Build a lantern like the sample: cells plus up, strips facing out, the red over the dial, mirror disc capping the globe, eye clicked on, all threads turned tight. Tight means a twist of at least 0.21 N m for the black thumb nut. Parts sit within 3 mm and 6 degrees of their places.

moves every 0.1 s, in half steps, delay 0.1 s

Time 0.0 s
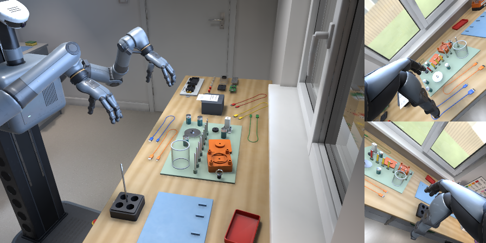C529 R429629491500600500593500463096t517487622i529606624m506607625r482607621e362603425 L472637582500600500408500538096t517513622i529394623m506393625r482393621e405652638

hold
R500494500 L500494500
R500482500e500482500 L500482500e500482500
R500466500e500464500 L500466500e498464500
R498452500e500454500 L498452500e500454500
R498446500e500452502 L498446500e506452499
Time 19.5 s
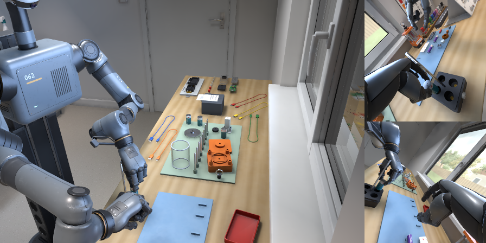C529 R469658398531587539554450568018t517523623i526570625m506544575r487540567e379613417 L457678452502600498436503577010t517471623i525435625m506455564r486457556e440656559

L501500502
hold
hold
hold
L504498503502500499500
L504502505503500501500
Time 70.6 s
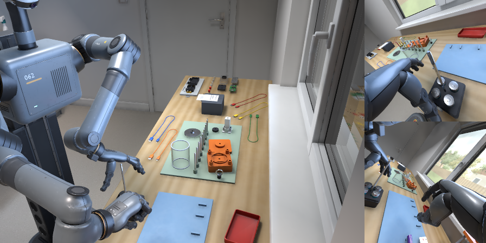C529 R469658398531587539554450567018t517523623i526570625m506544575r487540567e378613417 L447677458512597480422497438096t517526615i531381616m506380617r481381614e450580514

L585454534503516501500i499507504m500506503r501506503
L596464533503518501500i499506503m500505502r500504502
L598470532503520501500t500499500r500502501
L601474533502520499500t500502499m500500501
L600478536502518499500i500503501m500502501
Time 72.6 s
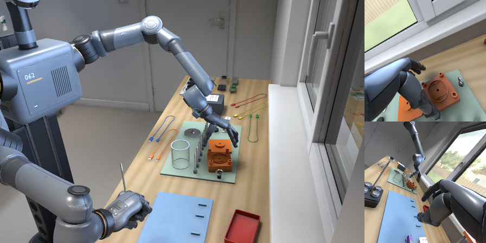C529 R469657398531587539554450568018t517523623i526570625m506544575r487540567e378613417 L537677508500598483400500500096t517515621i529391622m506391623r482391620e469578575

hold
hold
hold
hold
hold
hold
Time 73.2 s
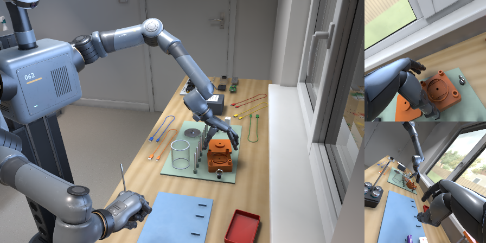C529 R469657398531587539554450568018t517523623i526570625m506544575r487540567e378613417 L537680508500598482400500500096t517515621i529391622m506391623r482391620e470580574

L497512499
L496522502
L496532502
L497536504
L496538502
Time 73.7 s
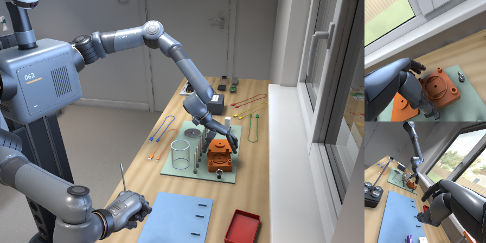C529 R469657398531587539554450568018t517523623i526570625m506544575r487540567e378613417 L536685508500598482400500500096t517515621i529391622m506391623r482391620e471582573

L498536501e504516480
L500528500
L500522500
L500514500
hold
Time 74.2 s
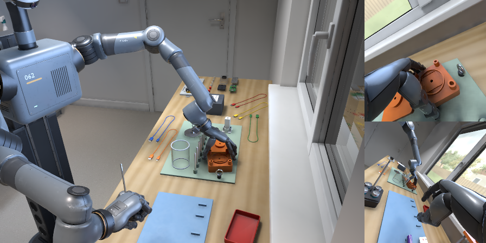C529 R469658398531587539554450568018t517523623i526570625m506544575r487540567e378613417 L536693509500598483400500500096t517515621i529391622m506391623r482391620e471586569

hold
Lt500497501i500505502m500502501r500502501
Lt500492503i499510502m500508501r501508501
Lt500489503i499513502m500511501r501511501
Lt500499500i500498499m500511500r501511500
Lt500503499m500506500r501506500
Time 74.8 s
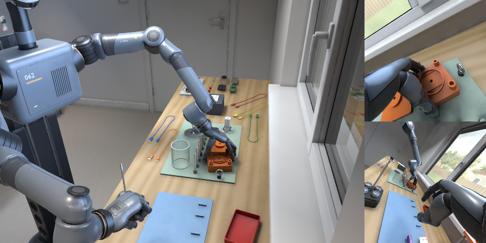C529 R469657398531587539554450568018t517523623i526570625m506544575r487540567e378613417 L536693508500598483400500500096t517512622i529399624m506398624r482398621e471587569

Lt500499500i500506501m500501500r500505500
Lt500489503i499513503m500501501
Lt500480505i499516503m500503501
Lt500480505m500505501
Lt500477505i499516501m500509500r500502500
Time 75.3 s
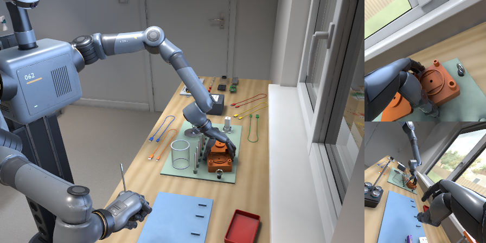C529 R469657398531587539554450568018t517523623i526570625m506544575r487540567e378613417 L536693508500598482400500499095t517512622i528401625m506401625r483406621e471587569

Lr500503500
Lt501477505i499515501
hold
L500500500
L500490500
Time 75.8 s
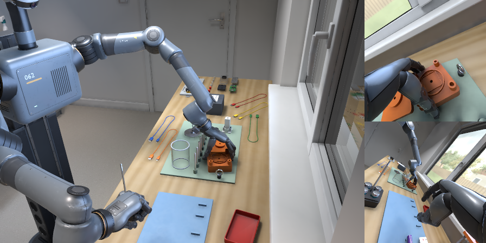C529 R469657398531587539554450568018t517523623i526570625m506544575r487540567e378613417 L536693508500598482400500499095t516513621i528402624m506401625r483407621e471587569

L500474500
L500454500
L498440496t502477505i499513501r500503501
L490426485t500486502i499510500m500506500r500503500
L482412468500502500500t500492501i499508500m500504500
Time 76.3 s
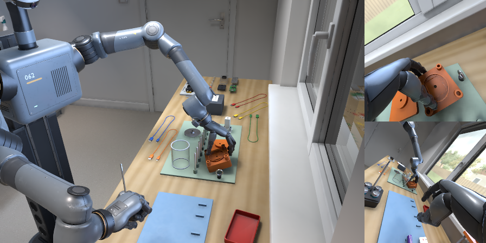C529 R469657398531587539554450568018t517523623i526570625m506544575r487540567e378613417 L536684508500598483400500500069t517496626i527412625m506409625r483409621e471581572

L471412454501504502500t500508497i501490499m500496500r500496500
L462420445501506502500t500510497
L473452462t500511497
Lr500498500
hold
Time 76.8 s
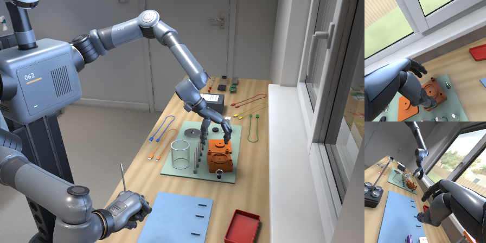C529 R469657398531587539554450568018t517523623i526570625m506544575r487540567e378613417 L529664498500598483400500503075t517498624i528406625m506406625r483406621e468571574

hold
hold
hold
L503494505t500504500i500496501m500496500r500496500
L509494514500498500500t500510499i501492500m500490500r499492500
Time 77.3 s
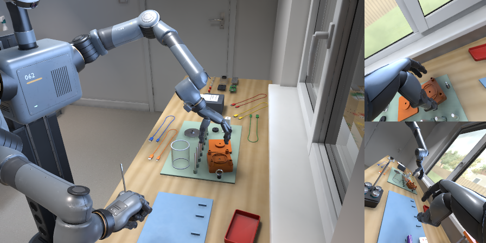C529 R469657398531587539554450568018t517523623i526570625m506544575r487540567e378613417 L529664498499598483400500503079t517501624i528405624m506406625r483405621e468571574

L518518527500494500500t500514497i501488498m500486499r499486499
L525548537500492500500i501491497r499490499
L528566540500492500500r499494499
L526566534499494498500r500498499
L516550523499496498500
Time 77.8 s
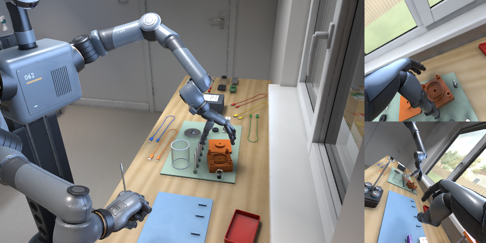C529 R469657398531587539554450568018t517523623i526570625m506544575r487540567e378613417 L534672505500599483400499498096t517515621i529393622m506392624r482392620e469576575

L507532514
L502514504
hold
L500500500
hold
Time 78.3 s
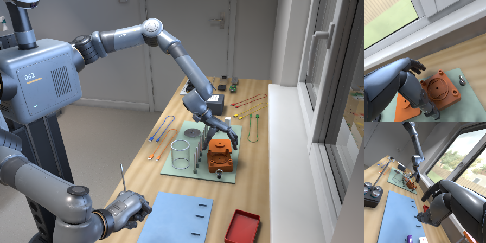C529 R469657398531587539554450568018t517523623i526570625m506544575r487540567e378613417 L536680508501598482400500496096t517516621i529392622m506391624r482391620e470580574

hold
hold
L498508501
L498520501
L500532500502498499500
L500538500
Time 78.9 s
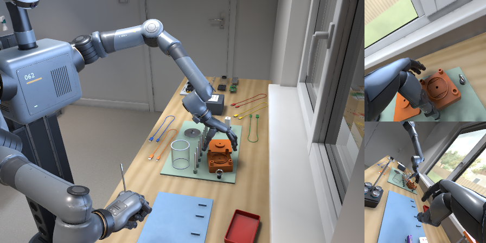C529 R469657398531587539554450568018t517523623i526570625m506544575r487540567e378613417 L536682508501598482400500496096t517516621i529392622m506391624r482391620e470581573

L499538498
L498536501
L498528501
L498522501
L499512498
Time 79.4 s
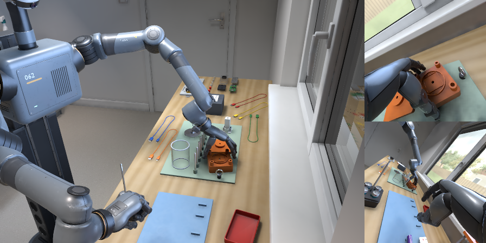C529 R469658398531587539554450568018t517523623i526570625m506544575r487540567e378613417 L536692509501599483400500495096t517516621i529392622m506391624r482391620e471586569

hold
hold
Lt500496502i500501501m500503501r500502501
Lt500491503i499506503m500508501r501508501
Lt500487503i499511503m500512501r501511501
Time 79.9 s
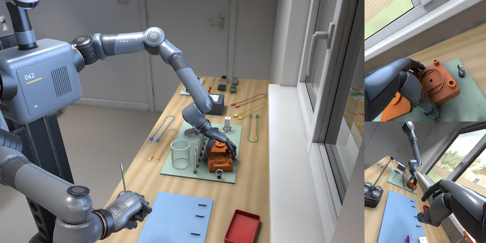C529 R469657398531587539554450568018t517523623i526570625m506544575r487540567e378613417 L536693508501599483400500495096t517513622i529393623m506394624r482393621e472587569

Lt501500500i499511502m500511500r501511500
Lt500493502i500501500m500499500r500502500
Lt500485504i500500501m500499501
Lt500475505i500502502m500500501
Lt500480504i500508503m500504501
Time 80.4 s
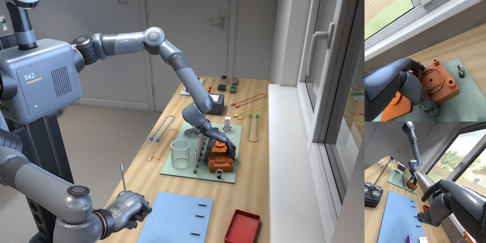C529 R469657398531587539554450568018t517523623i526570625m506544575r487540567e378613417 L536693508501599483400501495096t517509623i529394623m506397625r483401621e472587569

Li499513504m500508500
Lt501485503i499514504
Li499513504
Lt501483503
L501498502
L501494502
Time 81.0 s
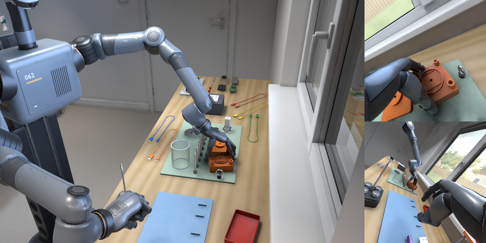C529 R469657398531587539554450568018t517523623i526570625m506544575r487540567e378613417 L536693508502599483400501495096t516509623i529394624m506397625r483400621e472587569

L500490500
L498488501e499488498
L497486499
L499486498
hold
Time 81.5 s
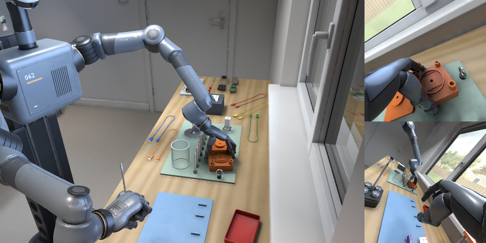C529 R469657398531587539554450568018t517523623i526570625m506544575r487540567e378613417 L536690508501599483400501495095t516508623i529395624m506397625r483400621e471585569

Lt502483504i499510503
hold
hold
hold
hold
L500492500
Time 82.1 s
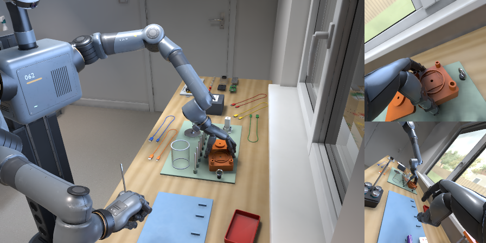C529 R469657398531587539554450568018t517523623i526570625m506544575r487540567e378613417 L536690508501599483400500495096t516508623i529395624m506397625r483400621e471585569

L500482500
L499466498
L497452499
L491438495
L485426492498502501500
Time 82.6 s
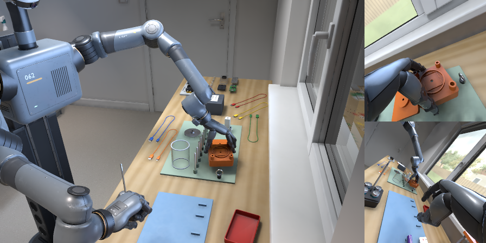C529 R469658398531587539554450568018t517523623i526570625m506544575r487540567e378613417 L536681508502599483400501495096t516508623i529395624m506397625r483400621e470581572

L474422484
L467422478498504501500
L459428471
L450436466498504501500
L444442463498506501500e487464504
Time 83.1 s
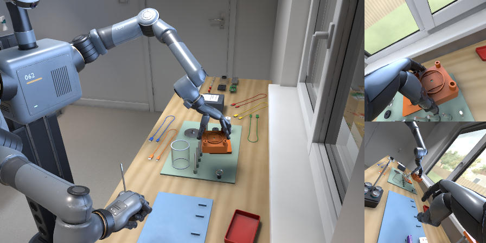C529 R469657398531587539554450568018t517523623i526570625m506544575r487540567e379613417 L527662503501598482400501497096t516508623i529395624m506397625r483400621e467571579

L441448460498506501500
L438454459498506501500
L435460458498506501500
L434466456497506499500
L433468454497506499500
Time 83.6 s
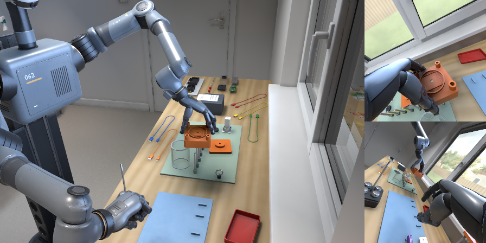C529 R469657398531587539554450568018t517523623i526570625m506544575r487540567e379613417 L511649492500598480400501503096t516508623i529395624m506397625r483400621e464563579

L431472454498506501500
L428474453496506502500e494478474
L428478453496506502500t502484503i500509503m499507501
L429482454498508501500
L429484454497508499500
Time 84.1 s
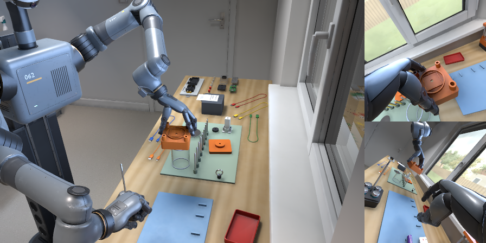C529 R469658398531587539554450568018t517523623i526570625m506544575r487540567e379613417 L492642479499597477400501508095t517508623i529395624m506397625r483400621e462557573

L428486453497506499500
L428488453496506502500
L427492451496506502500e490486452
L427494451496508500500
L426496454497508499500
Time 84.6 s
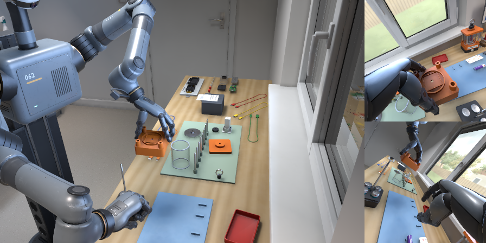C529 R469658398531587539554450568018t517523623i526570625m506544575r487540567e378613417 L472640466497597475401501515095t517508623i529396624m506398625r483400621e461554562

L426500453498506501500
L429504454496506502500
L432512455496506502500
L438520459497506499500
L461532474497504499500e490508452
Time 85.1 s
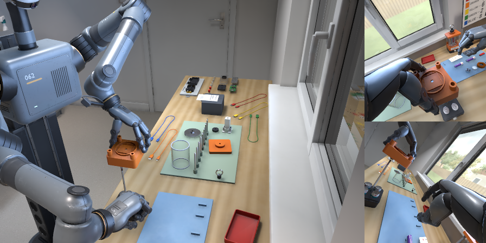C529 R469657398531587539554450568018t517523623i526570625m506544575r487540567e378614417 L453641454495596473402501520095t517508623i529396624m506398625r483400621e458553547

L484540490
L498534501
L502522504
L501510502
hold
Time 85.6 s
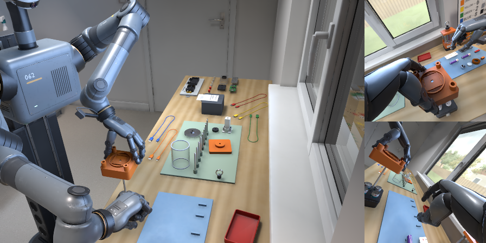C529 R469658398531587539554450568018t517523623i526570625m506544575r487540567e378613417 L450649452495596472402501522095t517508623i529396624m506398625r483400621e457556539

hold
hold
Lt500484503i500508502m499506501
hold
hold
Li501505502m499508501
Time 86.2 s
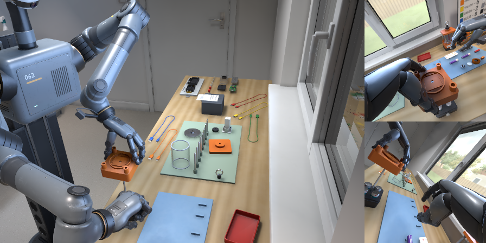C529 R469658398531587539554450568018t517523623i526570625m506544575r487540567e379613417 L449649452495596472402501522092t516506624i528400625m506397626r483400621e457556539

L500500500497500499500t501485503i501502501m499513500r500504501
L501500502495500498500
L501500502492500497500
L501502502492500497500t499485502i501501500m499514500
L501506502i501500500m499514500
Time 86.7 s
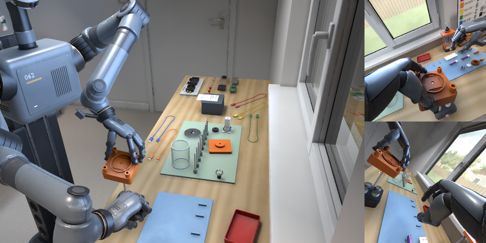C529 R469657398531587539554450568018t517523623i526570625m506544575r487540567e379613417 L449649452496595469402503522090t517506624i528403626m506396625r483400621e457556539

L500510500498500501500i501500500m499514500
L500510500i502499500m499513500
L500510500i502500500m499513500
L501510502i502500500m499513500
L500512500i502500500m499513500
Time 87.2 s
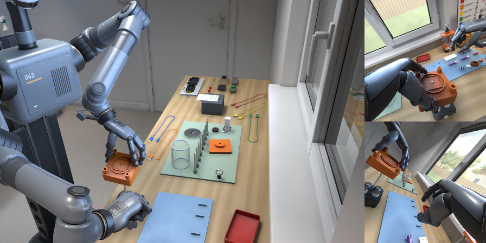C529 R469658398531587539554450568018t517523623i526570625m506544575r487540567e379613417 L450652451496594467402504522089t517505624i528403626m506397625r483401621e458558539

L500512500i502500500m499513500
L500512500i502500500m499513500
L501510502i502500500m499513500
L501510502i502500500m499513500
L500510500i502500500m499513500
